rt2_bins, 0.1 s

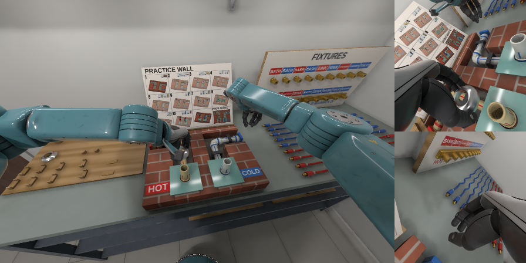R 646 -251 97, -1 -3 -100, 28 -96 2, 11, tips 16 34 124, 24 60 125, 7 60 125. L 442 57 143, 0 0 -100, -92 39 0, 51, tips 15 -14 125, 24 -79 125, 6 -79 125. Base. Head 0 43. Camera 155 0 507, 73 0 -68, 0 -100 0

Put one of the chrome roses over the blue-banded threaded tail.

0 128 128 128 128 128 128 225 128 128 128 128 128 128 128 128 128 125 109 129 128 128 130 159 128 128 128 128 128 128 128 128 128 128 128 128 128 128
